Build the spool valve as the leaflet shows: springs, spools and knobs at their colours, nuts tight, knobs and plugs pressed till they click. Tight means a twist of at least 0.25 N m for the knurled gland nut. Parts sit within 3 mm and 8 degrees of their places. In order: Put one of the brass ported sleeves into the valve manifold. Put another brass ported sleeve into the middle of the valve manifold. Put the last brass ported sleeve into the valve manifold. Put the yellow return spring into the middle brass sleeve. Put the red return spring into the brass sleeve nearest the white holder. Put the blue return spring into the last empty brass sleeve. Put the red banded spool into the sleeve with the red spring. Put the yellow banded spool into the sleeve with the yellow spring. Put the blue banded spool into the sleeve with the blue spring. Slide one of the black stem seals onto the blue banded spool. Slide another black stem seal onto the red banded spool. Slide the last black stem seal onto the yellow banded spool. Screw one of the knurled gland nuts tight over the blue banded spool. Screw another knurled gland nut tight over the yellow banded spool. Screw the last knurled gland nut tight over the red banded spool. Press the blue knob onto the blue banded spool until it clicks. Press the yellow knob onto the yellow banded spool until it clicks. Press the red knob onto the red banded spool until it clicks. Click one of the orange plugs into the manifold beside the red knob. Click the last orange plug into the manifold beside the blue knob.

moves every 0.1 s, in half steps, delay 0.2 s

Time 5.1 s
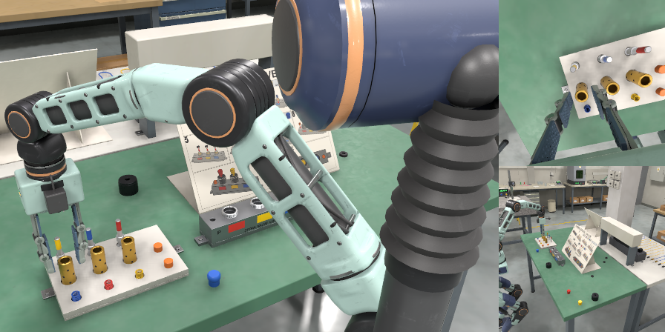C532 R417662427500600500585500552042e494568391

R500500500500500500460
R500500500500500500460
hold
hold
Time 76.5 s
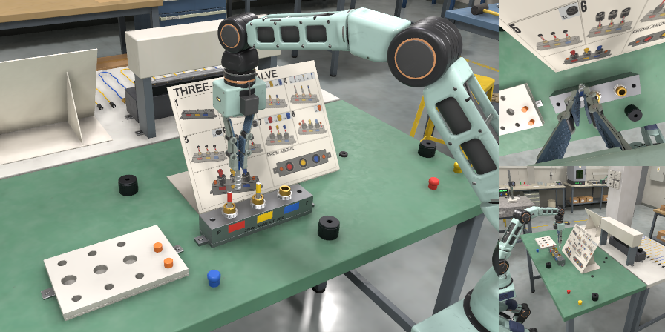C532 R497644487500600500586500552009e568565436

B500492500
hold
hold
hold
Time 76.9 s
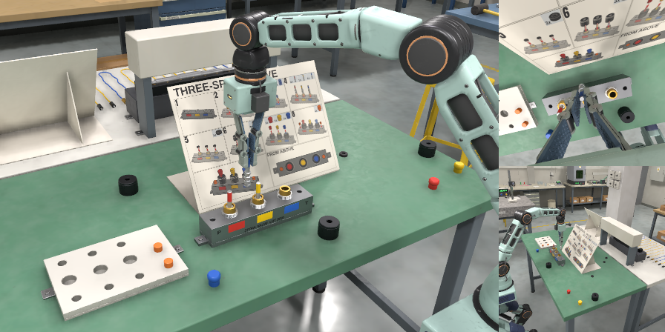C532 R501644490500600500586500552009e573565438

hold
hold
R502482500
R508466500
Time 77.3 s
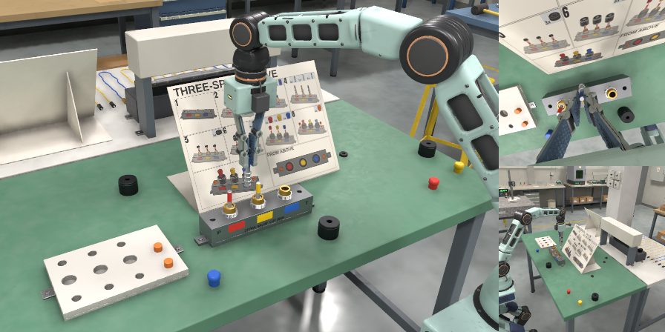C532 R501644490500600500586500552009e573565438

R531462497
R556472496
R579492497
R587512497
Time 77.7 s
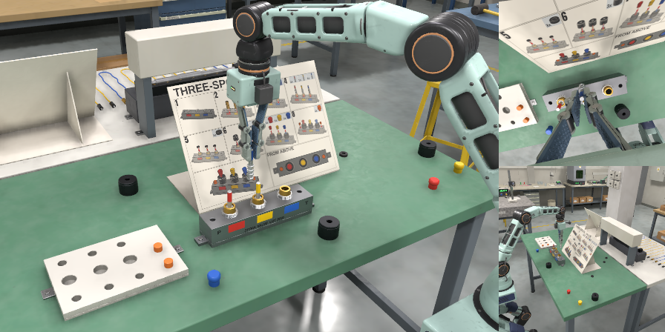C532 R504638489500600500586500552009e575562437

R566524496
R537524498498502498500
R515516499
hold
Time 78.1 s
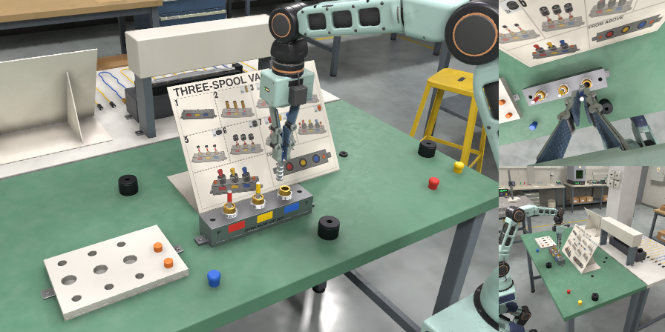C532 R520640489499600500586501552009e587555432

hold
hold
hold
hold
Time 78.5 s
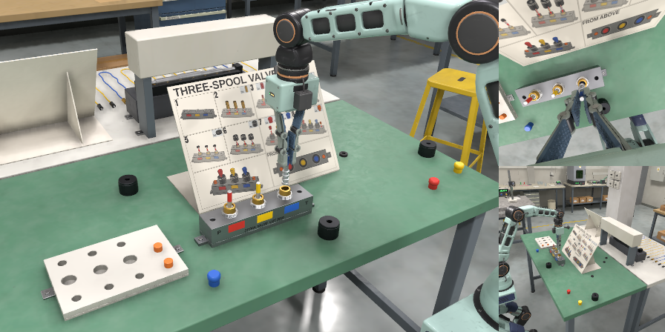C532 R522642489500600500586500551009e588554432

hold
R498500498
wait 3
R503508503502500500500
R505516503503500503500
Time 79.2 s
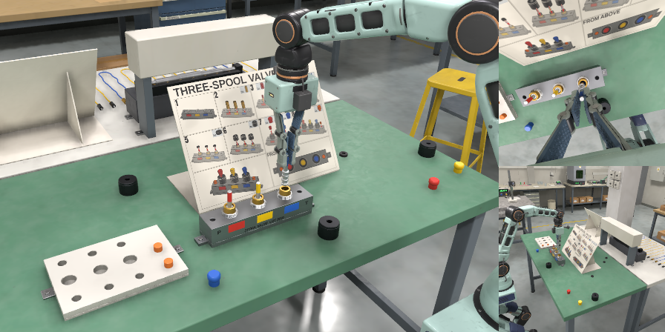C532 R522642488500600500586500551009e588554432

R503520503
R502522502
R500536502
R500544500
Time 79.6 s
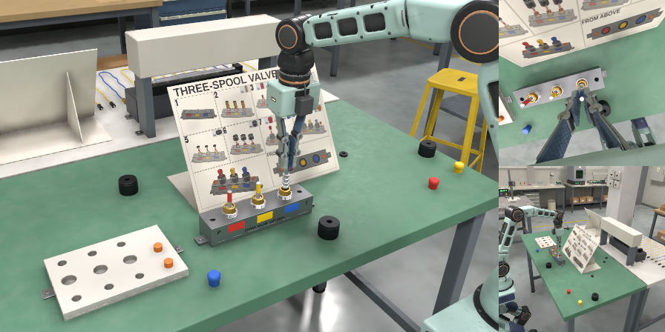C532 R523645489499600501586500551009e588554432

R500538500
R500526500
R500512500
hold
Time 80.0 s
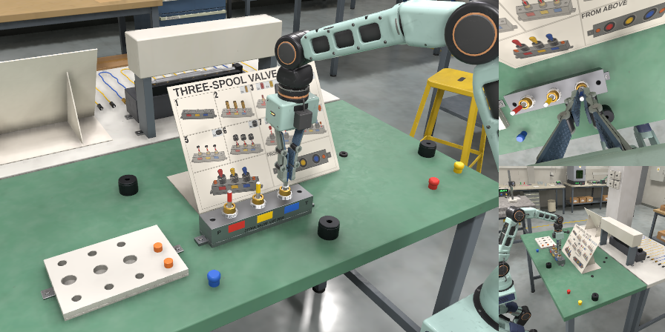C532 R523653489499600501586500551009e587555433

hold
R500500500500500500513
hold
hold
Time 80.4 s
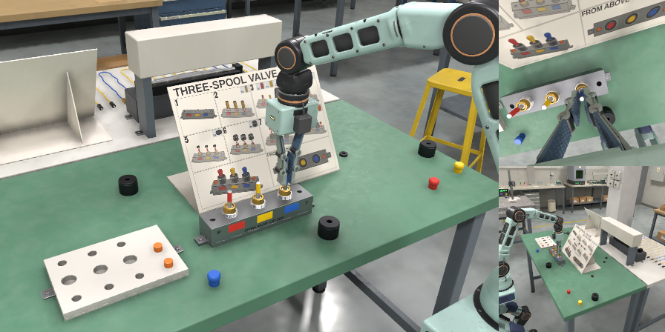C532 R523654489499600501586500551009e586555433

hold
hold
hold
R502484502
R505468507500502500500
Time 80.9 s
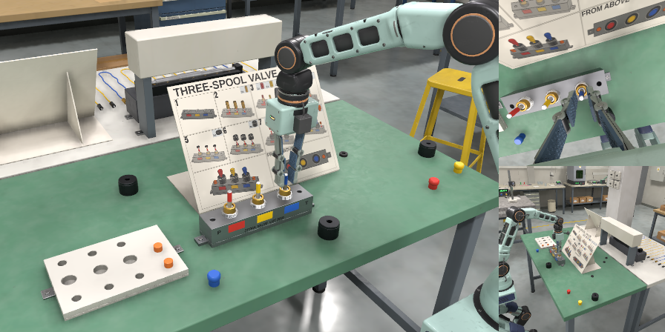C532 R523654489499600501586500551022e586555433

R517460526500510500500
R530462548500520500500
R544468569498528500500
R554478580498534500520
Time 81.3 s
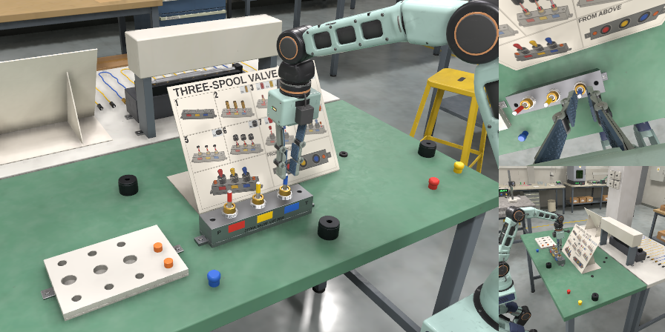C532 R524649491499600501588500548022e588555433

R556484586500536500500
R556484586500536500500
R556484588500536500500
R556484588500536498500
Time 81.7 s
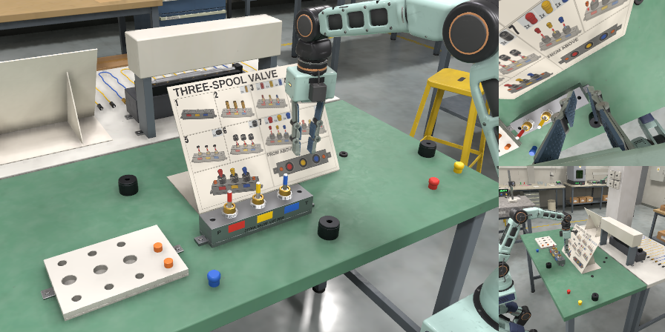C532 R535643508499600501597500526031e589556439

R558484589500538498500
R556484586500538500500
R558484589500536500500
R556486586500536500500
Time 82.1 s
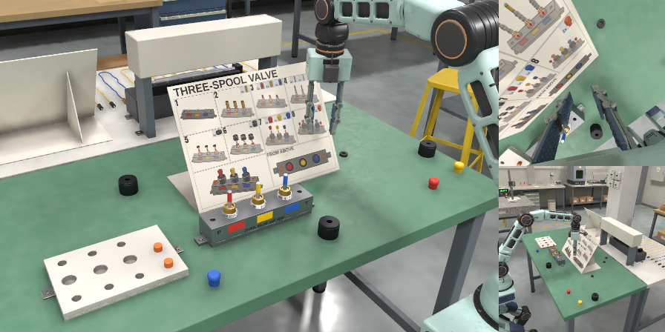C532 R547639527500600500600500498042e588562449

R556494586502536500500
R553504582502534500500
R544530569500528500500
R533560555500522500500
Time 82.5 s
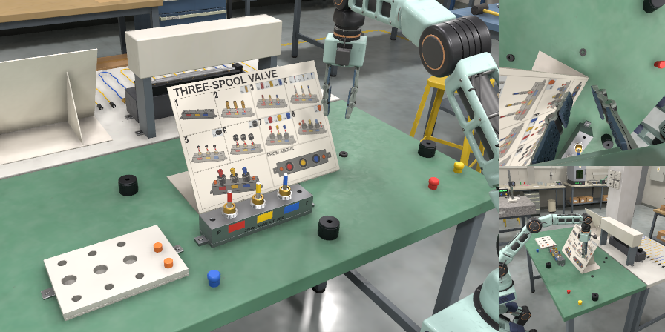C532 R560637546500600500596500471042e589572463

R522586538502516500500
R513596523502510500500
R507600514502506500500
R506596512502504500500
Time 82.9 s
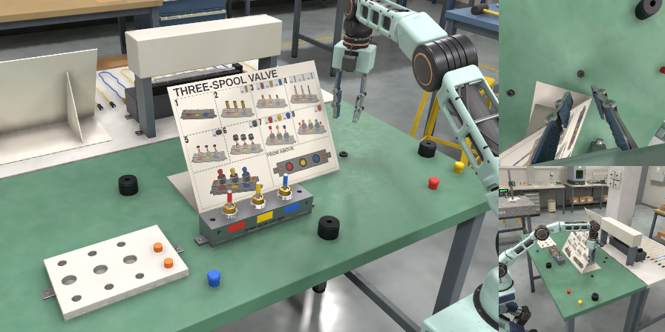C532 R568648558500600499589500455042e591582474

R503570507
R502550502
R500524500
R500506500
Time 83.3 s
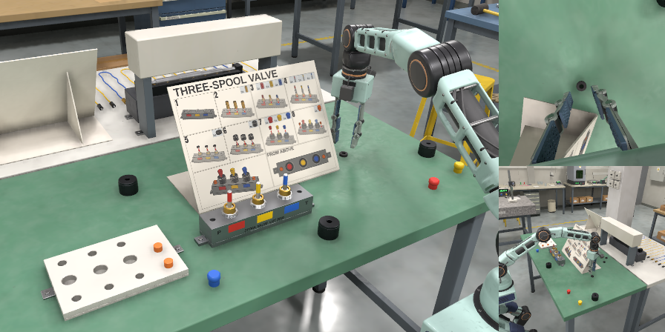C532 R569668561500600500587500451042e590586476

hold
hold
R502510502
R505520507
